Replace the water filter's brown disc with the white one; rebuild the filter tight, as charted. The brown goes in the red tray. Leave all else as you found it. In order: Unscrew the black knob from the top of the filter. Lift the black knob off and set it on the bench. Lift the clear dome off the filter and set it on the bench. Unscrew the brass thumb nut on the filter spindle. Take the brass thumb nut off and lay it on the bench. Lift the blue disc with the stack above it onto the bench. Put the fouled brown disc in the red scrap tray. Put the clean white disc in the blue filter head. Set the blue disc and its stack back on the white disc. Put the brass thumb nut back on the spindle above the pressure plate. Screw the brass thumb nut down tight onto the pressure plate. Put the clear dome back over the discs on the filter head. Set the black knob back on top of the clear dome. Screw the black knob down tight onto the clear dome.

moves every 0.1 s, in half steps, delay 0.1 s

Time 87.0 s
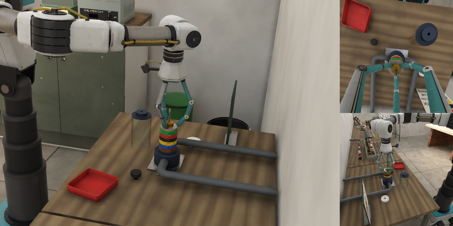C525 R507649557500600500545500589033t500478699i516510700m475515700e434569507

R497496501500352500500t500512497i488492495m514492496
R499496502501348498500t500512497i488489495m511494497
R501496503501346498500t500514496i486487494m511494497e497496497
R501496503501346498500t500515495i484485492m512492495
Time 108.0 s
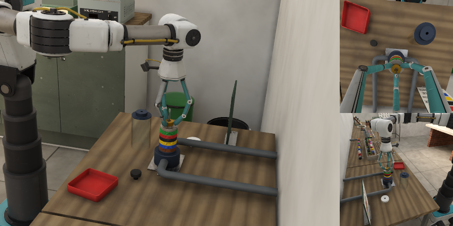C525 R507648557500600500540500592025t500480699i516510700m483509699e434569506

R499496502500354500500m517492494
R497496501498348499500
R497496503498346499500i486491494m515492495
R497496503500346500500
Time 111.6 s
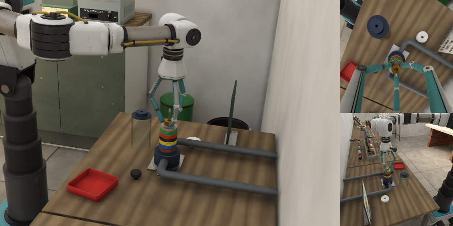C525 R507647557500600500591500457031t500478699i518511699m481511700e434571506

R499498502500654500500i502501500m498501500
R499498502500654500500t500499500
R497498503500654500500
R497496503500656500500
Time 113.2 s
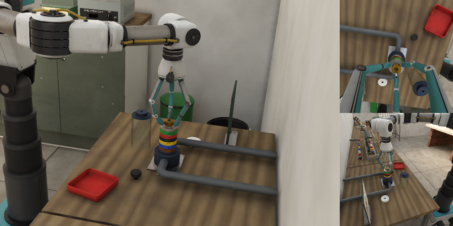C525 R507647557500600500431500572035t500476700i520512699m479512700e433569506

R499498504500656500500
R497498503500656500500
R499498502500646500500
R499498502500606500500
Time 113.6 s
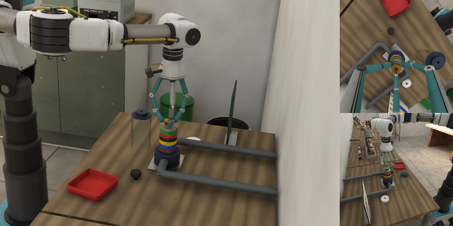C525 R507647557500600500511500599035t500476700i520512699m479512700e434568506

hold
R497498503500522500500
hold
hold
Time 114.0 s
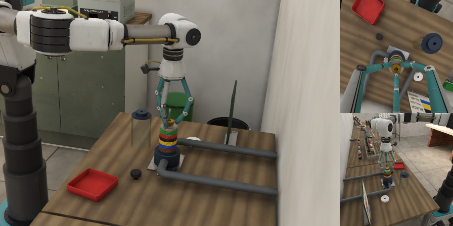C525 R507647557500600500536500593035t500476700i520512699m479512700e434568506

hold
R499498502500498500500t500506500i496497500m505497500
R499498502500496500500
R499498502500494500500t500506500i496498500m505497500
R499496504500484500500t500501499i496498500m502499499
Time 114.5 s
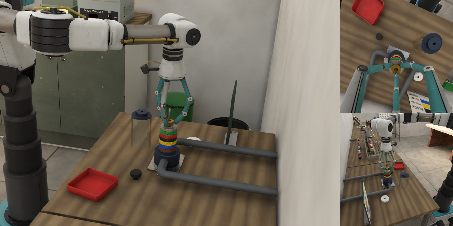C525 R507647557500600500535500594027t500480700i518510700m483510700e434568506

R499498504500446500500t500507498i492496498m508495497
R499498504500402500500t500513495i485491494m516491493
R499498502500366500500t500519494i480487491m523488491
R499496502500352500500m522489492
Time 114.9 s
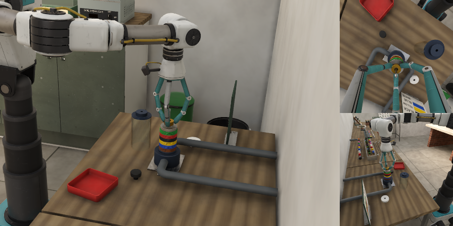C525 R507648557500600500502500600024t500481699i516510699m484508699e434569506

R499496504500346500500
R499496504498346499500m522489492e500498500
R499496504501344498500i481487492
R499496504501344498500
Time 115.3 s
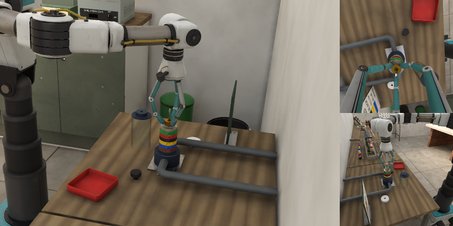C525 R507647557500600500425500567023t500482699i516510699m484509699e434569506

R497496503500344500500
R497496503498346499500
R499496504498346499500
R499496504500344500500
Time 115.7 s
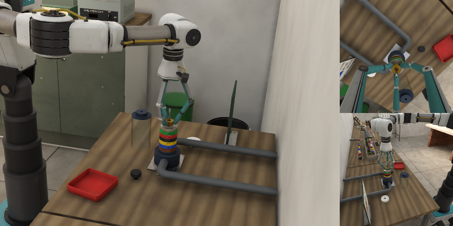C525 R507647557500600500403500474023t500482699i516509699m484509699e434570506

R499496504500344500500
R499496502500344500500
R497496501500346500500e500498500
R497496501500346500500t500516494i480486491
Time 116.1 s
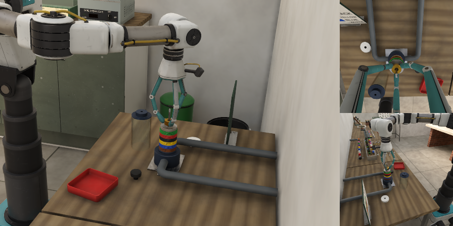C525 R507647557500600500449500414023t500482699i516510699m484509699e434570506

R499496502500346500500
R499498504500344500500
R499498502500344500500
R499496502500344500500
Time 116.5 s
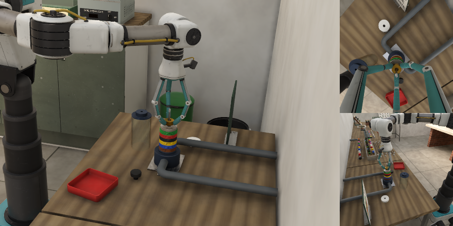C525 R507647557500600500543500410023t500482698i516509699m485510699e434570507

R499494502500346500500
R499494504500346500500
R499494504500346500500
R499494504500352500500
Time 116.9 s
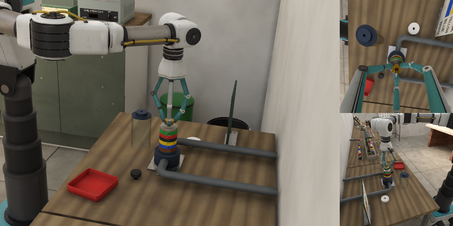C525 R507647557500600500597500476023t500482698i516509699m485510699e434571506

R499494504500392500500
hold
Rt500516496m520487492
hold
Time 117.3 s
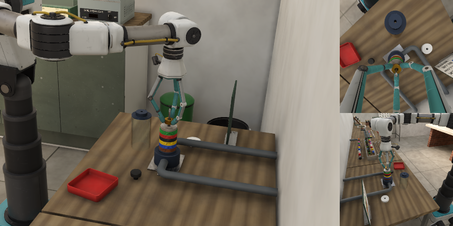C525 R507646557500600500598500522023t500482699i516509699m485509699e434571506

hold
hold
R497478501
R497456501
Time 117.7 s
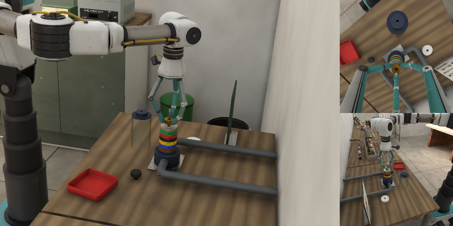C525 R507646557500600500597500522023t500482699i516509699m484509699e434571507

R499434502
R497424503e501462503
R499418504e497460501
R497416508500504500500e502460505
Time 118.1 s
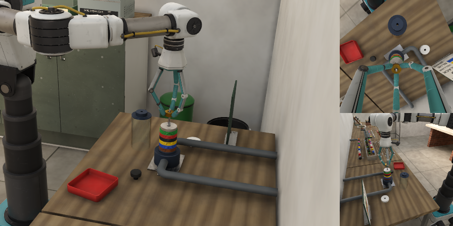C525 R507635557500600500597500522023t500482699i516509699m484509699e433565507

R499418534500528500500e511462518
R502424568500558500500e527464539
R503448609499590502500e542468561
R505472635499612502500
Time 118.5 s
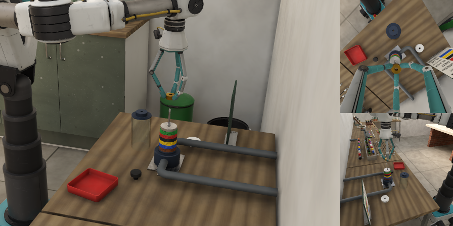C525 R507623565500600500600500497023t500482699i516509699m484509699e437559512

R504502643499622502500
R503528640500622500500
R503564621501608498500
R502596600501590498500
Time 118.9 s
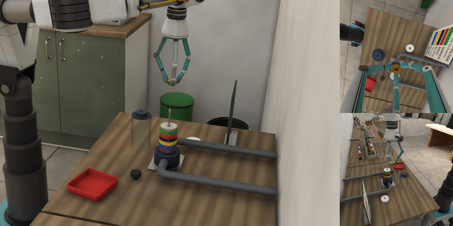C525 R508626588499600500576501435023t500482699i516509699m485509699e445558525

R500622574500568500500
R498634554500550500500
R500642538501534498500
R499646527501522498500
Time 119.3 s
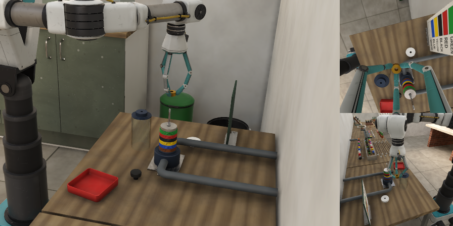C525 R509648598499600500551500414023t500482699i516509699m485509699e449569532

R498646518501514498500
R498644512500508500500
R497628508
R499608504i479488491m520487492
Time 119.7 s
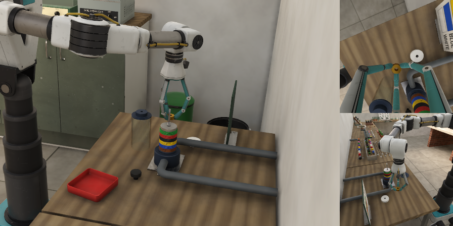C525 R509669600499600500545501411023t500482699i516509699m485509699e450582535

R497576503
R497550503
R497526503
hold
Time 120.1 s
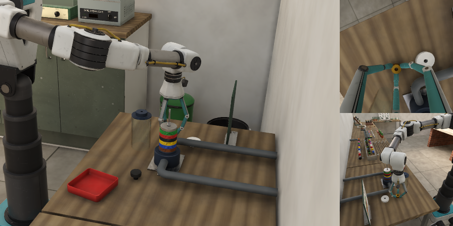C525 R508682600499600500545501411023t500482699i516509699m484509699e450588537

R499502502
hold
hold
hold
Rt500508497i489493496m510494496
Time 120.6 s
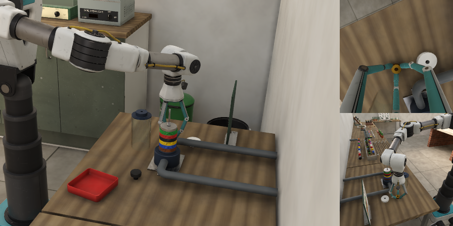C525 R509683600499600500545501411026t500480699i517510700m483509700e450588537

Rt500499500i500500501m500500501
Ri501500500m499500500
Rt500499500i501501500m499501500
Rt500499500i501501499m499501499
Rt500498500i502501500m498501500
Rt500492500i507504500m493504500
Rt500487500i512507500m488507500
Rt500483500i515509500m485509500
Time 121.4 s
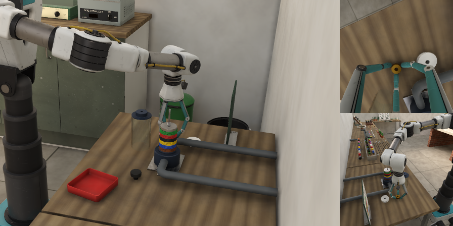C525 R509683600499600500545500411043t500472700i524514699m476513700e450588537

Ri511507500m489507500
Rt500493500
hold
Ri501500500
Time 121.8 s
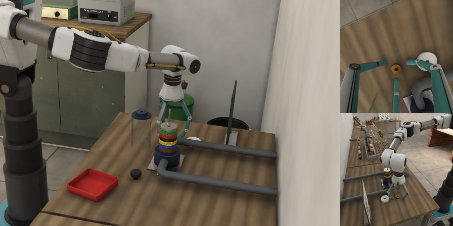C525 R509683600499600500545501411068t500459700i535520699m465520700e450588537

hold
R499484502
R499460502
R499426502501502498500
R498392499
R498366495500506500500
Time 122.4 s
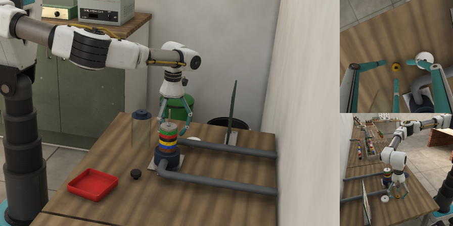C525 R509674600500600501544500410068t500459700i535520699m465520700e450583535

R498348489500508500500
R496342480499514502500
R495342471499522502500e489414475
R496350450499534502500
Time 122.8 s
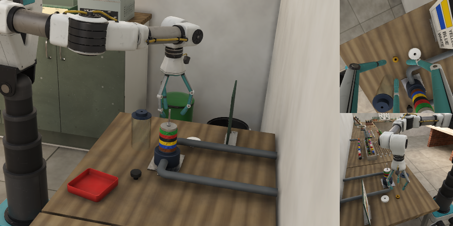C525 R509649597500600501538501407068t500459700i535520699m465520700e449570530

R496360431500550500500
R496388401500568500500
R494424375499584502500
R492464356499596502500
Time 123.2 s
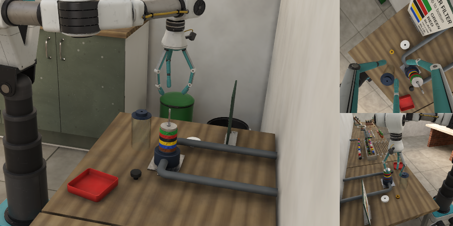C525 R508629582500600501504501400068t500459700i535520699m465520700e443559521

R491494349499602502500
R491534366497590501500
R494580405498566499500
R497622448498538499500
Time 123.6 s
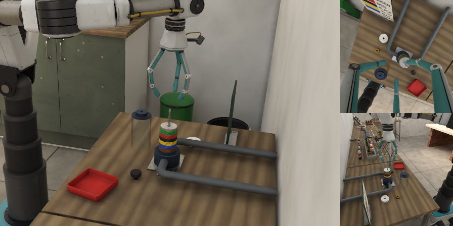C525 R507630561500600501458501409068t500459700i535520699m465520700e434561508

R498646480
R499642497
R497628501e505558504
R499600504500500500500
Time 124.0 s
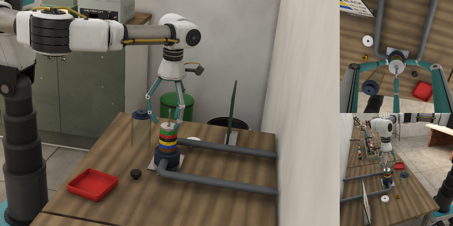C525 R507653557500600500448500415068t500459700i535520699m465520700e434572507

R499572504
R499542504
R497522503
hold
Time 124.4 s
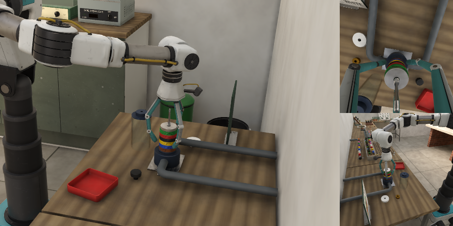C525 R507666557500600500448500415068t500459700i535520699m465520700e435576508

hold
hold
Rt500503500i498499500m502498500
Rt500505500i496498500m504497500
Rt500505500m504497500
